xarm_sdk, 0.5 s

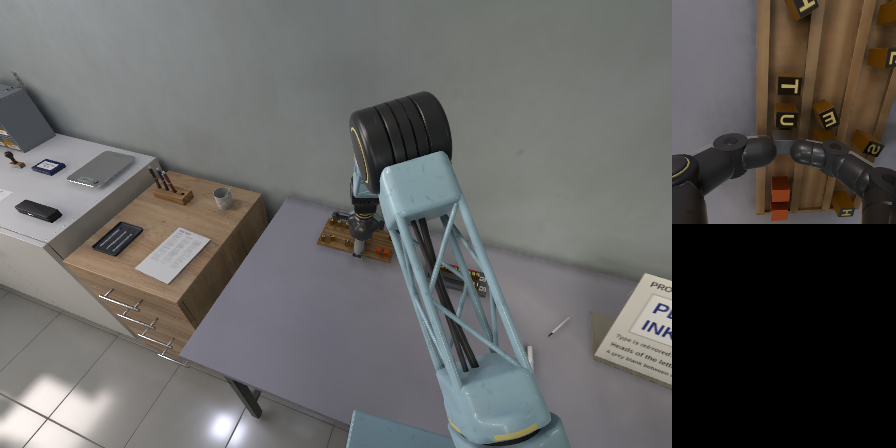R 739 317 777, 11 0 -99, 99 -5 11, 11, tips 0 -19 158, 30 117 164, 0 15 160, -30 120 161. Camera 18 224 1644, 67 17 -72, 25 -97 0
arm.set_servo_cartesian([739.4, 317.4, 777.3, 173.7, -0.1, 86.8])
arm.set_gripper_position(60)
arm.move_thumb(0.0, -18.7, 157.7)
arm.move_index(30.3, 117.0, 163.7)
arm.move_middle(0.0, 15.4, 159.9)
arm.move_ring(-30.3, 119.7, 161.1)

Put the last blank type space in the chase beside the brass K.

arm.set_servo_cartesian([736.4, 305.6, 814.7, 173.2, 0.3, 86.8])
arm.set_gripper_position(0)
arm.move_thumb(0.0, -13.7, 154.9)
arm.move_index(30.3, 111.0, 168.5)
arm.move_middle(0.0, 7.2, 156.0)
arm.move_ring(-30.3, 104.6, 171.4)
